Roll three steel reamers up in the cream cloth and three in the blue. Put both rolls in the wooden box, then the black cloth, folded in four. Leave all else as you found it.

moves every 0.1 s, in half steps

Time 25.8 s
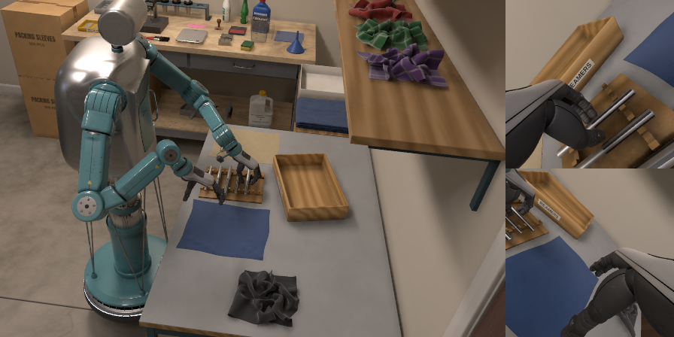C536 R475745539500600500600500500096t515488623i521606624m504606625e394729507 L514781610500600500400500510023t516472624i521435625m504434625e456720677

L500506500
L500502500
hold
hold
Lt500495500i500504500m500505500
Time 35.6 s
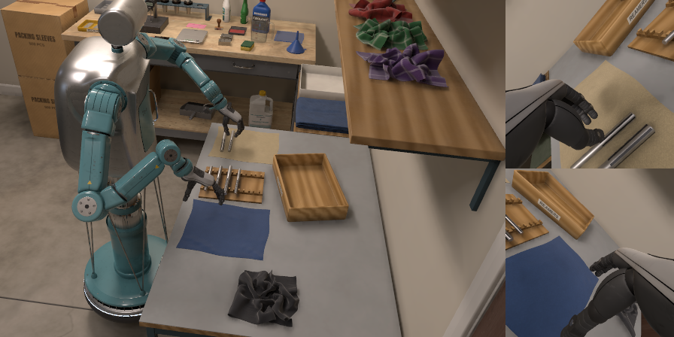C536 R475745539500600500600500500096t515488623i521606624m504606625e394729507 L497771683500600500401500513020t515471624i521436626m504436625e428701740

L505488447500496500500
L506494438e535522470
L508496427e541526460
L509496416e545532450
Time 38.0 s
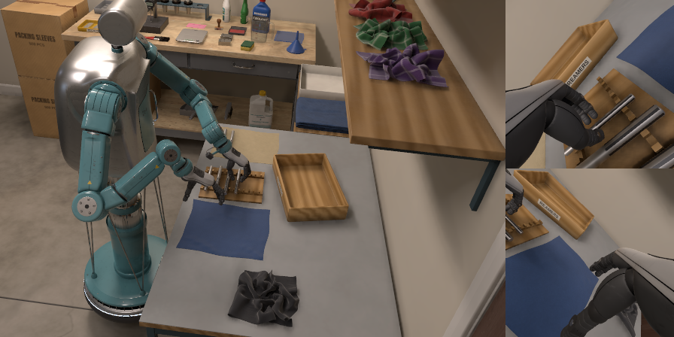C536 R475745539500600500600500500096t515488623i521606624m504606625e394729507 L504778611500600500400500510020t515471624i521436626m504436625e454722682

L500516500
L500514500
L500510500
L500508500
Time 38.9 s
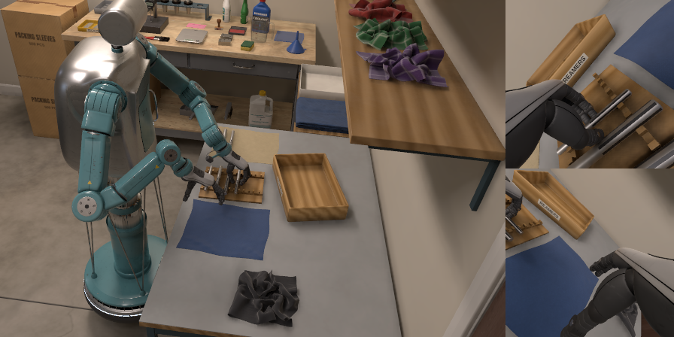C536 R475745539500600500600500500096t515488623i521606624m504606625e394729507 L504782611500600499400500510017t515470624i521438626m504437625e453723682

Lt500496500i500506500m500505500
Lt500496500i500503500m500504500
Lt500496500i500499500
Lt500498499i500503499m500501499
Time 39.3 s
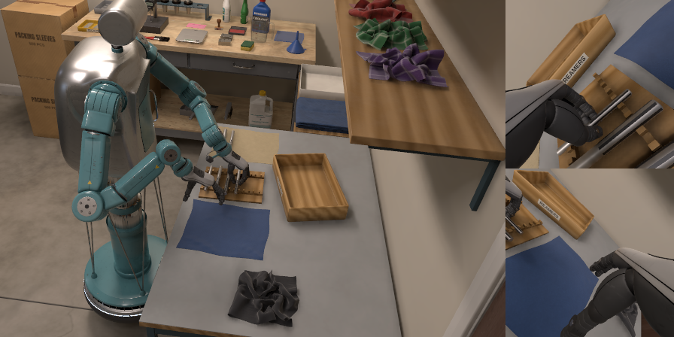C536 R475745539500600500600500500096t515488623i521606624m504606625e394729507 L504782611500600499400500510007t515464624i521442626m504442626e453723682

Lt501492497i500507497m500502498
Lt501486495i500511496m500504498
Lt502483493i499512495m500506497
Lt502481492i499514494m500507497
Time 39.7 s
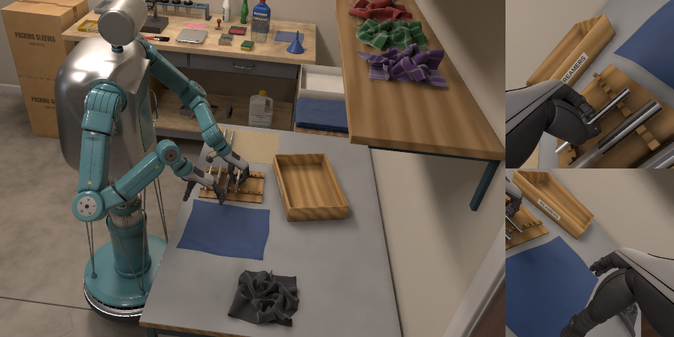C536 R475745539500600500600500500096t515488623i521606624m504606625e394729507 L504782611500600500400500510000t516457622i521447624m504445623e453723682

Lt502486494m500503499
Li499511496m500502500
hold
Lt502490496
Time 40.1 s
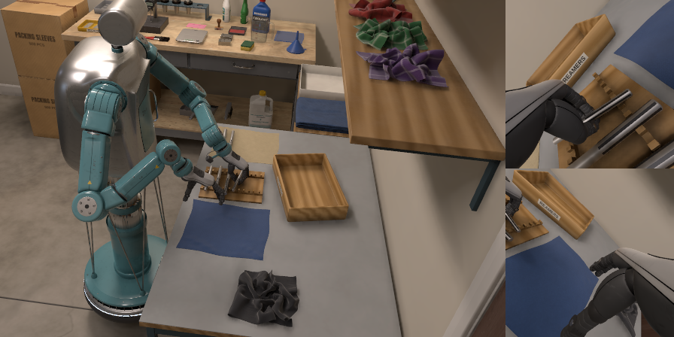C536 R475745539500600500600500500096t515488623i521606624m504606625e394729507 L504782611500600499400500510000t515455621i521448624m504448623e453723682

Lt502491497i499509497
L500498500t502494498i500507498m500501500
L500494500t502496499i500506498
L500490500t501497499i500505498m500500501
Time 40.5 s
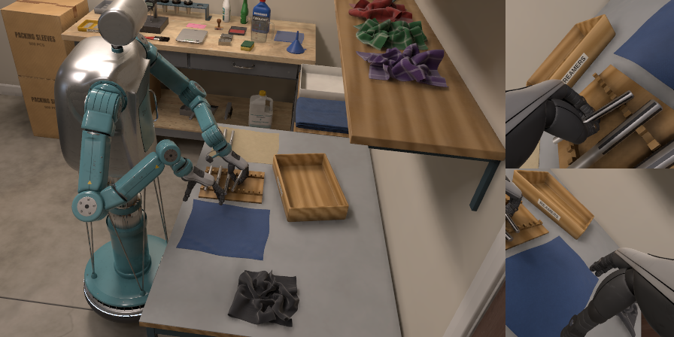C536 R475745539500600500600500500096t515488623i521606624m504606625e394729507 L504781611500600499400500510000t515457622i521448625m504448623e453723682

L500486500t501499500i499504499m500499501
L500482500t501500501i499502500
L501480498t501501501i499501500e511488502
L502480501
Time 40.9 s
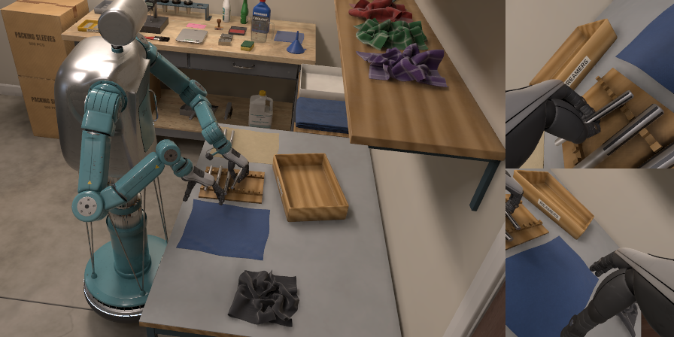C536 R475745539500600500600500500096t515488623i521606624m504606625e394729507 L504778611500600499400500510000t515459624i521448625m504447624e454722683

L501482506t501500500
L501484510
L500482514t500501500m500499501
L502480520i500501500
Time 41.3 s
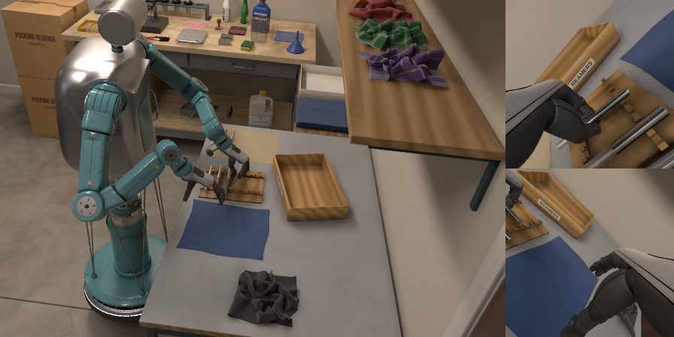C536 R475745539500600500600500500096t515488623i521606624m504606625e394729507 L505774613500600499400500510000t515461624i521448625m504447625e455721685

L503482525i501500500
L502486527
L501490529
L499494532
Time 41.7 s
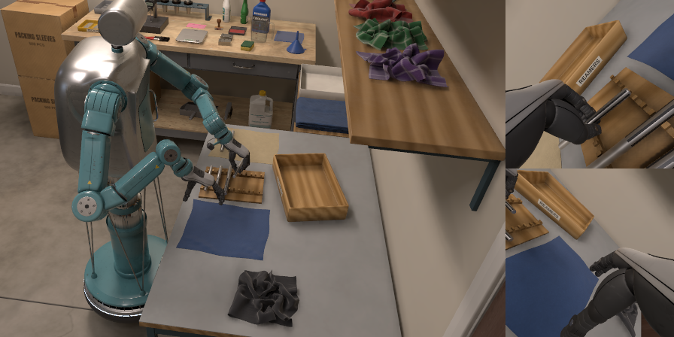C536 R475745539500600500600500500096t515488623i521606624m504606625e394729507 L505772618500600499400500510000t515462624i521447625m504446625e455720691

L498498537502500501500
L500500542
L501500552
L500500561e487488555
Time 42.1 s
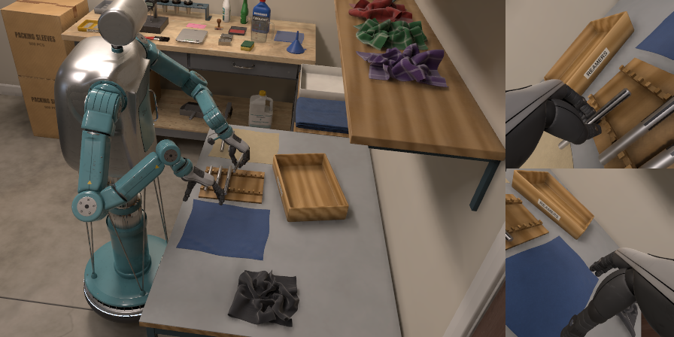C536 R475745539500600500600500500096t515488623i521606624m504606625e394729507 L505771628500600500400500510000t515462624i522447625m504446626e453719699

L498500567500502500500e485484562
L498500572e480482563
L499500574t501500500e474482564
L499500577e473480563
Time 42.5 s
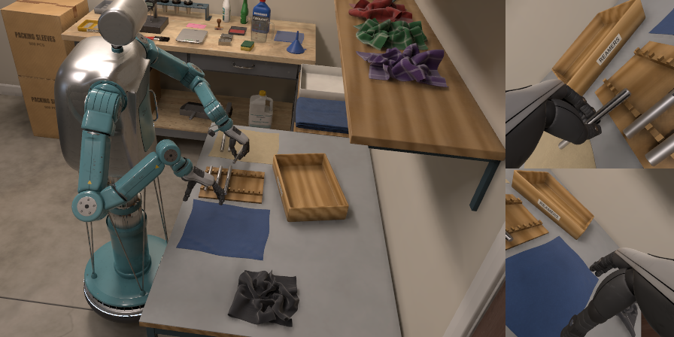C536 R475745539500600500600500500096t515488623i521606624m504606625e394729507 L505771643500600500401500511000t515462624i522447625m504446626e449715712

L497500581500502500500e468478563
L497500581e467476562
L498500579500502500500e468474555
L499500574e468472551
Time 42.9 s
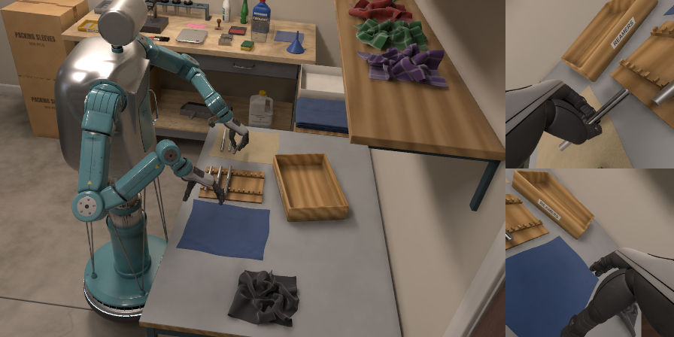C536 R475745539500600500600500500096t515488623i521606624m504606625e394730507 L504772660500600500401500512000t515462624i522447625m504446626e442710725

L500500573500502500500
L498500567
L500500561
L501500552500502500500
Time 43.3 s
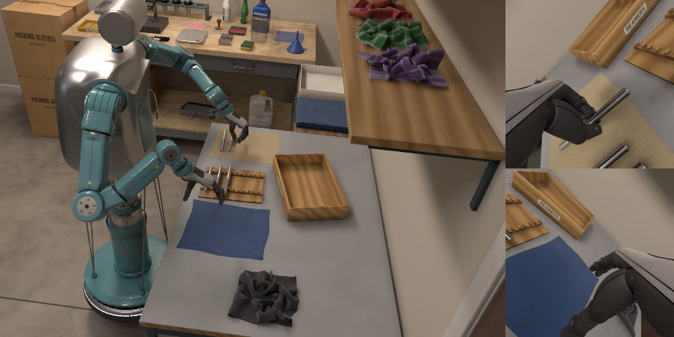C536 R475745539500600500600500500096t515488623i521606624m504606625e394729507 L504772674500600500401500513000t515462624i522447625m504446626e435705733

L499502544
L499502535
L501504529
L501508524500502500500
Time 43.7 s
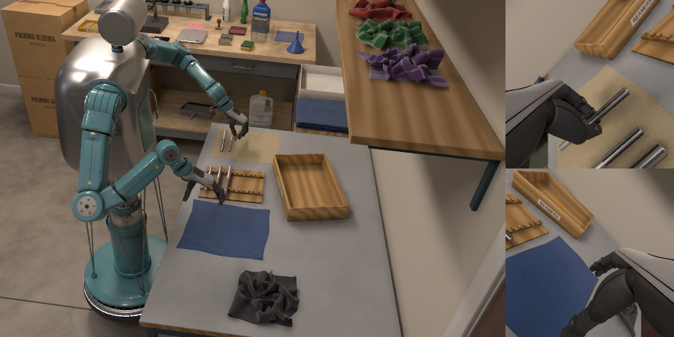C536 R475745539500600500600500500096t515488623i521606624m504606625e394729507 L504772682500600500401500514001t515462624i522447625m504446626e432702737

L500512523
L501514522500502500500
L502516520
L501518517500502500500
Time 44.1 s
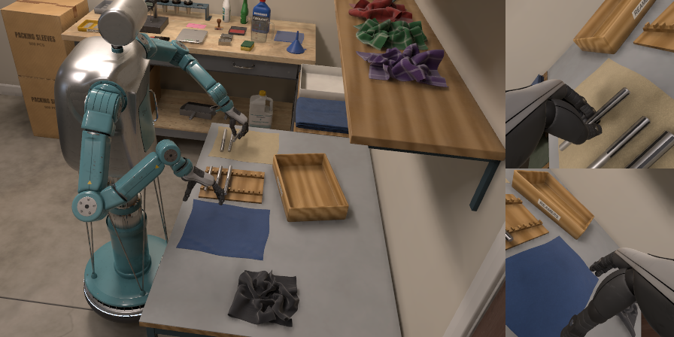C536 R475745539500600500600500500096t515488623i521606624m504606625e394729507 L504775687500600500401500516001t515462624i522447625m504446626e430702738

L500520514
L501518510
L500518507
L501516503
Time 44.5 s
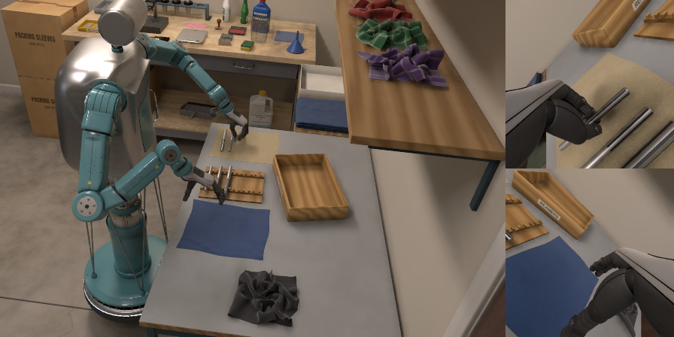C536 R475745539500600500600500500096t515488623i521606624m504606625e394729507 L504779689500600500401500516001t515462624i522447625m504446626e430703738

L499514502
L500512500
L500512500
L500510500
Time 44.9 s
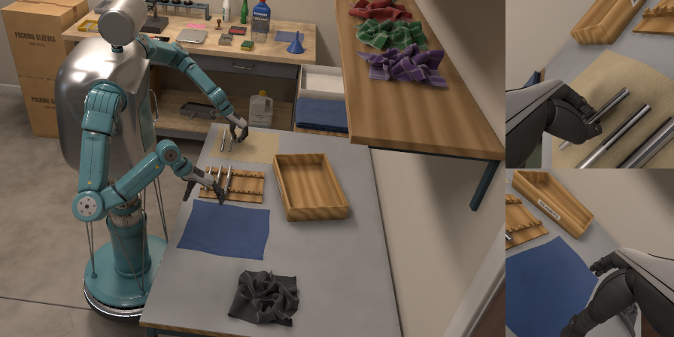C536 R475745539500600500600500500096t515488623i521606624m504606625e394729507 L504782689500600500401500516001t515462624i522447625m504446626e430704737

L500508500
L500504500
hold
hold
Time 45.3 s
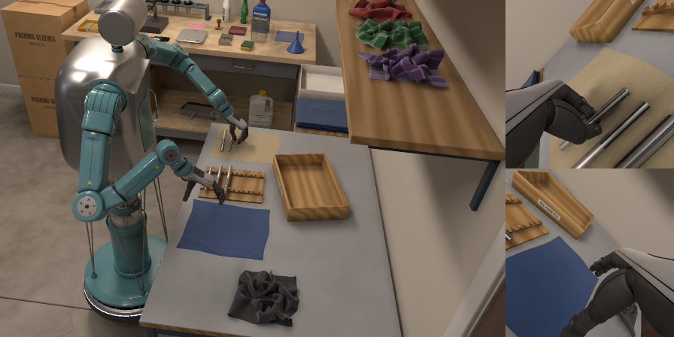C536 R475745539500600500600500500096t515488623i521606624m504606625e394729507 L504784689500600500401500516001t515462624i522447625m504446626e430705737

L500500500500502500500
hold
Lt500501500i500499500m500499500
Lt500502500i500498500m500498500
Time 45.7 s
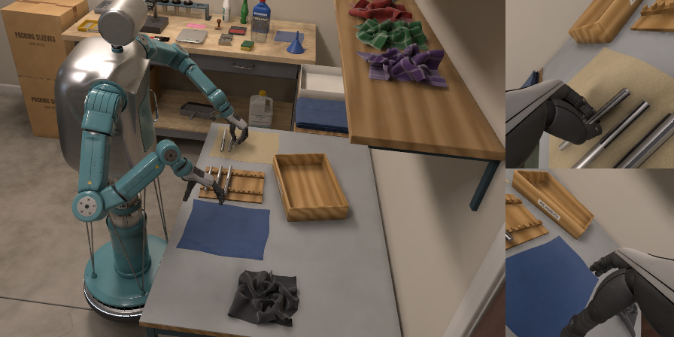C536 R475745539500600500600500500096t515488623i521606624m504606625e394729507 L504784689500600500401500517002t515463624i522446625m504445626e430705737

Lt500502500i500497500m500497500
Lt500503500i500497500m500497500
Lt500506500i500493500m500493500
Lt500507500i500492500m500492500
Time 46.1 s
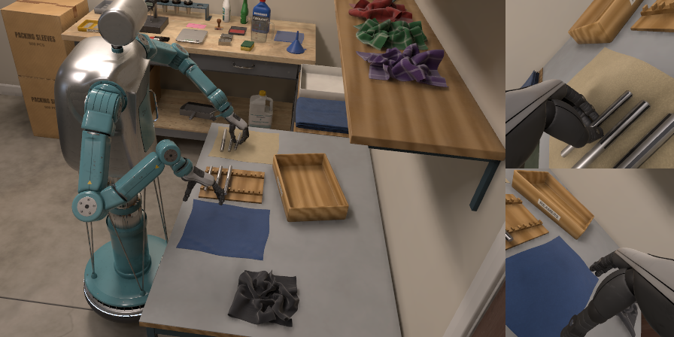C536 R475745539500600500600500500096t515488623i521606624m504606625e394729507 L504784689500600500401500517014t515468624i522440625m504439626e430705737

Lt500506500i499493500m500494500
Lt500501500i500498500m500499500
hold
Lt500498500
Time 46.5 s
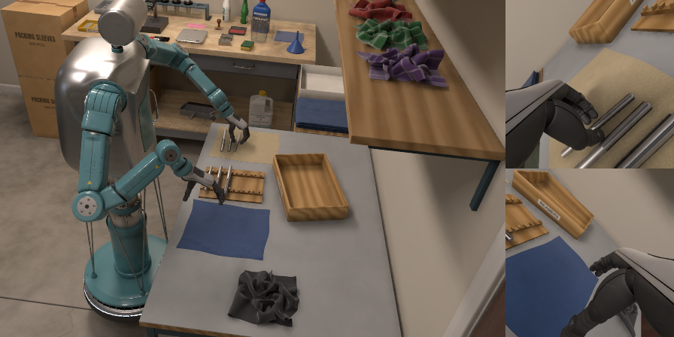C536 R475745539500600500600500500096t515488623i521606624m504606625e394729507 L504784689500600500401500517019t515471624i522437625m504436626e430705737

L500500500t500498500i500501500
hold
hold
L500496500
L500490500
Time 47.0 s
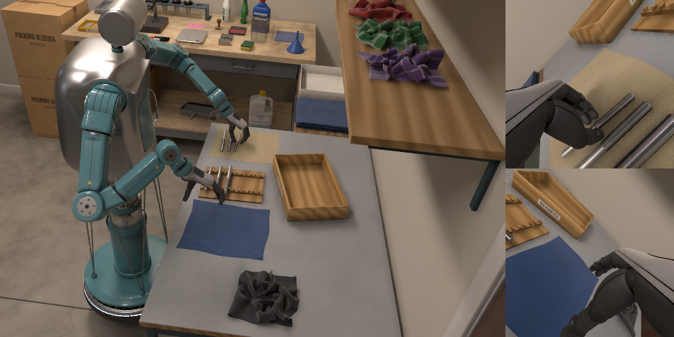C536 R475745539500600500600500500096t515488623i521606624m504606625e394729507 L504783689500600500401500517017t515469624i522437625m504437626e430705737

L500482500
L500478500
L500476500
L498474499e503482507
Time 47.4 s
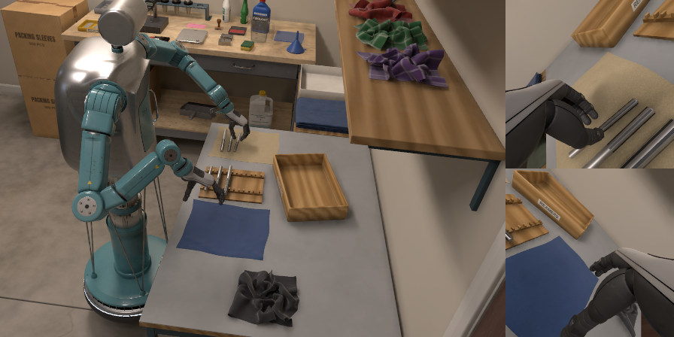C536 R475745539500600500600500500096t515488623i521606624m504606625e394729507 L504778689500600500401500517017t515469624i522437625m504437626e429703738

L496474495500498500500
L492472490500496500500
L488470485500494500500
L482466480500494500500
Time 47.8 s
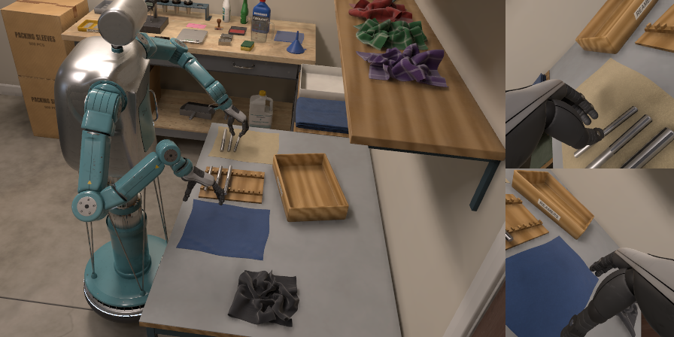C536 R475745539500600500600500500096t515488623i521606624m504606625e394729507 L502772687500600500401500514017t515469624i521437625m504437626e429700740

L480468476500494500500
L481472477500494500500
L486480482502494501500
L490486486
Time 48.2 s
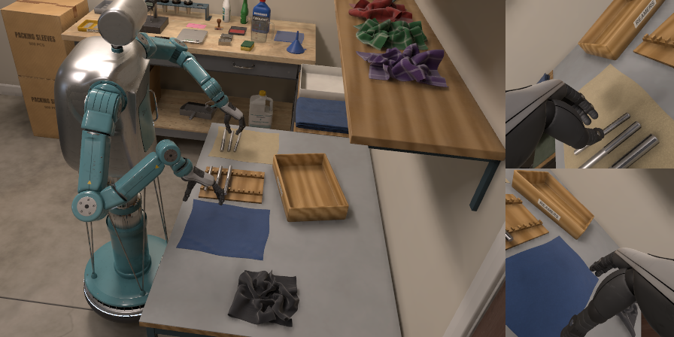C536 R475745539500600500600500500096t515488623i521606624m504606625e394729507 L499767683500600500400500509017t515469624i521437625m504437626e429699740

L495492492500498500500
hold
hold
hold
B500506499
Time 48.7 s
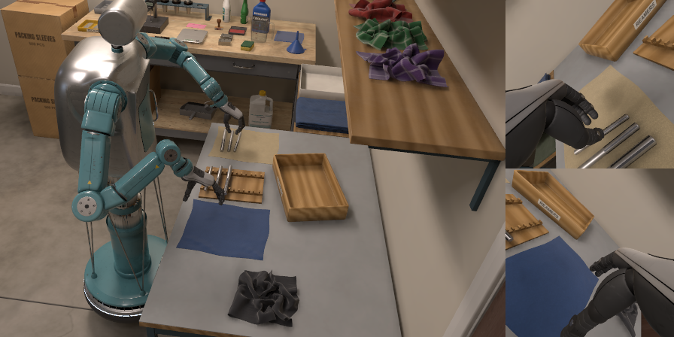C536 R475745539500600500600500500096t515488623i521606624m504606625e394729507 L498766682500600500400500509017t515469624i521437625m504437626e429700740

B500515496
B500526493
L500502504 B500536491
B500545490
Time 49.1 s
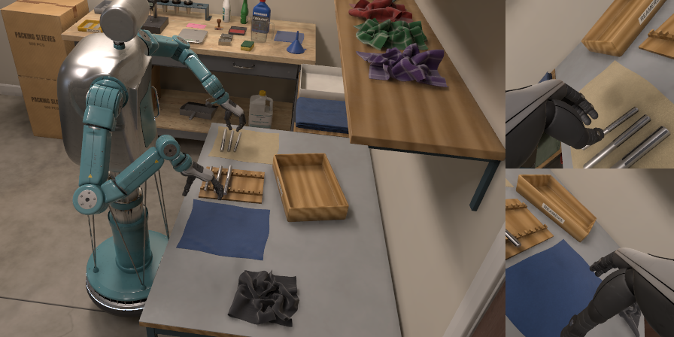C536 R473745547500600500600500498096t515488623i521606624m504606625e392729518 L499766690500600500401500511017t515469624i521437625m504437626e431700749

B501553488
B501559486
B501562485
B501564484
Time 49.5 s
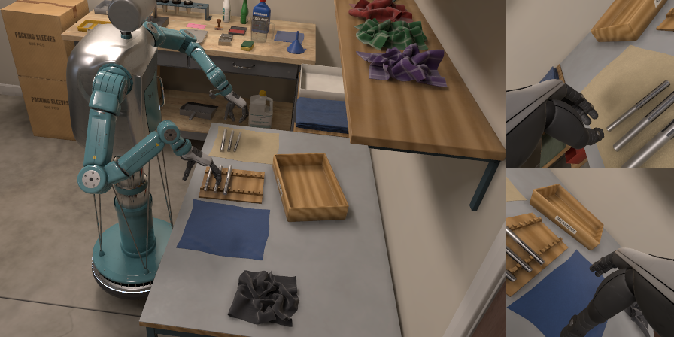C536 R471745570500600500600500494096t515488623i521606624m504606625e388729543 L503766711500600500401500515017t515469624i522437625m504437626e437700773

B501565484
B501565484
B501562485
B501557486
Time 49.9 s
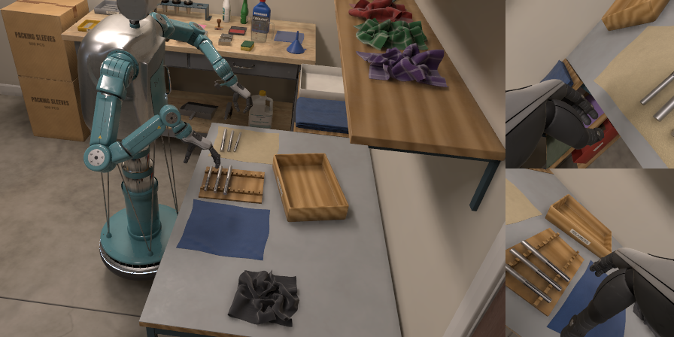C536 R470745594500600500599500489096t515488623i521606624m504606625e385729571 L508766734500600500402500520017t515469624i522437625m504437626e446700799

B500550488
B500543490
B500534492
B501524494
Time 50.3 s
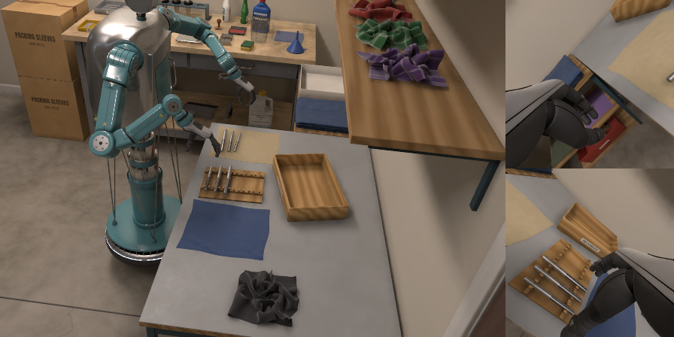C536 R469745611500600500599500486096t515488623i521606624m504606625e384729591 L512766749500600500403500523017t515469624i521437625m504437626e452700816

B500514496
hold
hold
hold
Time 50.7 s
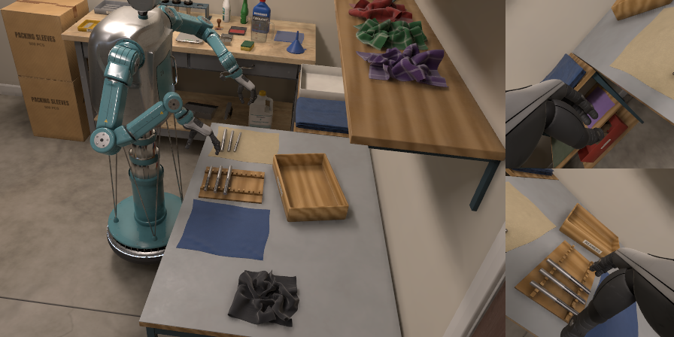C536 R469745614500600500599500485096t515488623i521606624m504606625e384729594 L513766752500600500403500524017t515469624i522437625m504437626e453700819

hold
hold
hold
hold
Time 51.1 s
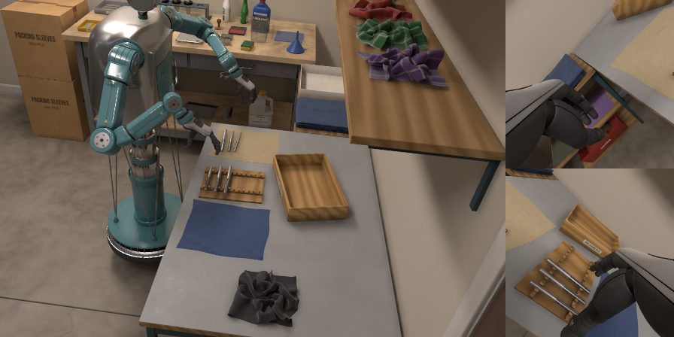C536 R469745614500600500599500485096t515488623i521606624m504606625e384729594 L513766752500600500403500523017t515469624i521437625m504437626e453700819

hold
R501502506t500504501i500496501m500496500 L498500499t500505500i500495500m500496500
R502504508t500510501i500490501m500490500 L494500494t500507500i500493500m500494500
R502506515t500511501i500488501m500488500 L491502488500498500500
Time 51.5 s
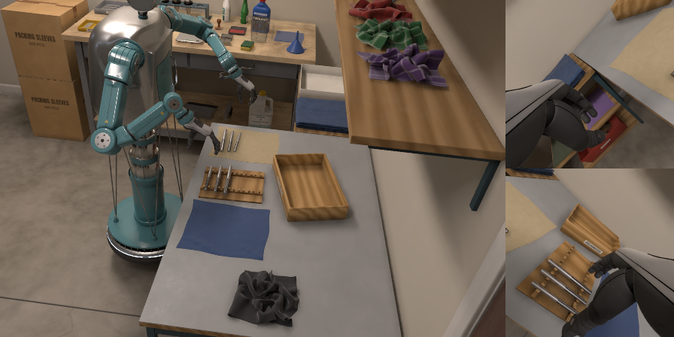C536 R469746615500600500599500485088t515495624i521597626m504599625e384730595 L512766751500600500403500523027t515474624i522432625m504432625e453700819

R504510524t500513500i500488500m500488500 L487502483t500503500
R506514532t500512500i500489500m500488500 L483504478500498500500
R508518536t500512500i500489500m500488500 L478504475500498500500
R509520543t500513500i500489500m500488500 L475506473500496500500
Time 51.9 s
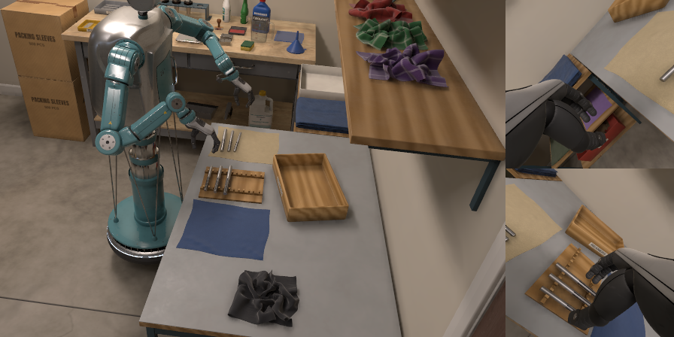C536 R471749622500600500599500485058t515510624i521583626m504584625e387732598 L508767746500600500402500522030t515476624i522430625m504431626e454702817

R509522546t500511500i500489500m500488500 L474506470
R509524550t500510500i500488500m500488500 L472506466500498500500
R510526553t500508500i500494500m500495500 L471506463500496500500
R510526556t500502500i500495500m500495500 L471506463500496500500
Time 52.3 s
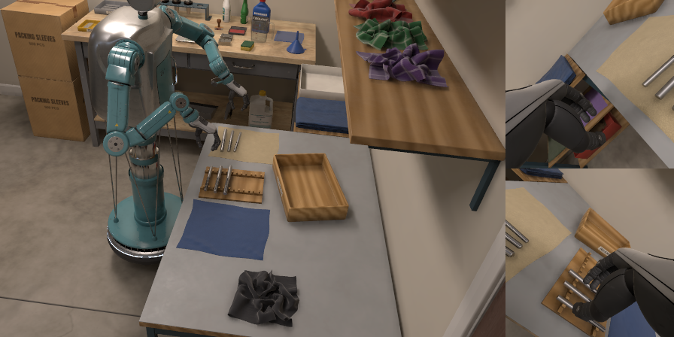C536 R473754633500600500599500485035t515522625i521571626m504572625e390737604 L502768739500600500402500519030t515476624i522430625m504431626e455707813

R510528556t500503500 L469506462500496500500
R510528556t500502499i500496499m500498499 L469508462
R511528554t501509498i500494498m500497499 L470508465500496500500
R510528553t500501500i500501500m500499500 L472508466e510520473
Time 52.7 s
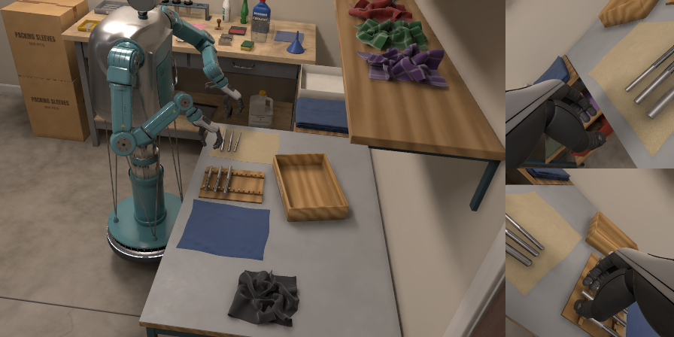C536 R475760645500600500599500485025t516527623i521566624m504568625e393742613 L496770731500600500401500516030t515476624i522430625m504431626e456713808

R509528550m500500501 L472510469
R509528546 L476508471500498500500
R509528543 L476510474
R506526536 L480508478
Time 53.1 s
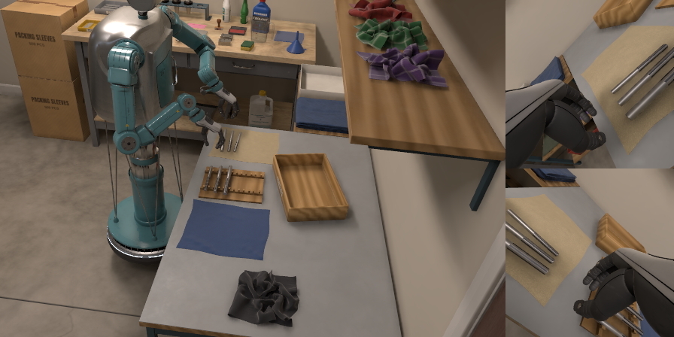C536 R477766654500600500599500485029t515525624i521569625m504569626e395744620 L491772725500600500401500515030t515476624i522430625m504431626e457718802

R504524531 L484508483500498500500
R505524526 L488510485
R504526524 L490514489
R502526523 L490516489
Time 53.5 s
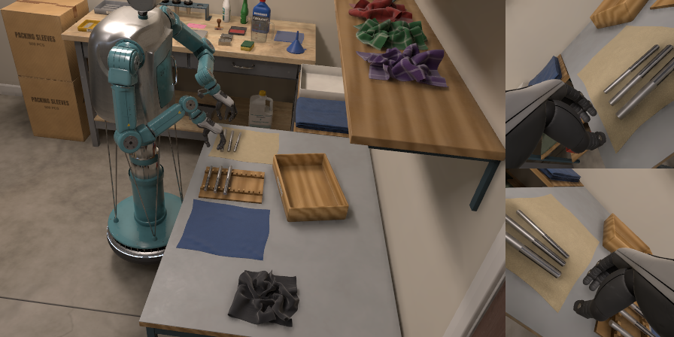C536 R478772660500600500599500485030t515525624i521569625m504569626e395745625 L488774722500600500401500514030t515476624i522430625m504431626e457721799

R502526523 L490518489
R502526520 L491518492
R503526518 L493518493
R501524517 L493516493
